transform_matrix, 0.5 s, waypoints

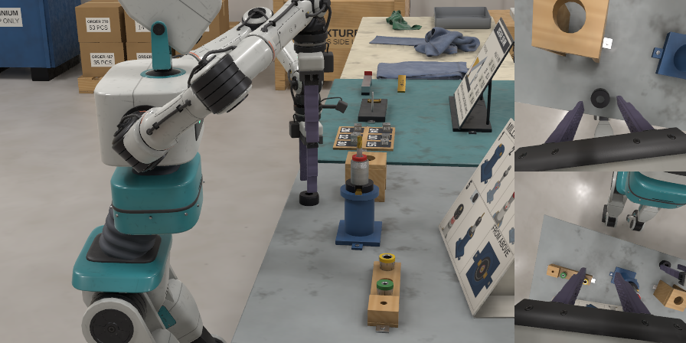R 392 -198 301, 1 0 -100, 0 100 0, 66. L 394 163 57, 0 0 -100, 17 -98 0, 76. Base. Camera 337 -1846 805, -3 94 -34, 100 2 -3
right matrix: -1.000 -0.001 0.008 0.392 -0.001 1.000 0.002 -0.198 -0.008 0.002 -1.000 0.301; gripper: 0.066
left matrix: 0.985 0.174 -0.005 0.394 0.174 -0.985 0.004 0.163 -0.004 -0.005 -1.000 0.057; gripper: 0.076
base: 0.000 0.000 0.000

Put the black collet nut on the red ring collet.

right matrix: -1.000 0.000 0.000 0.341 0.000 1.000 -0.003 -0.267 0.000 -0.003 -1.000 0.299; gripper: 0.076
left matrix: 0.985 0.174 -0.004 0.394 0.174 -0.985 0.004 0.162 -0.003 -0.005 -1.000 0.058
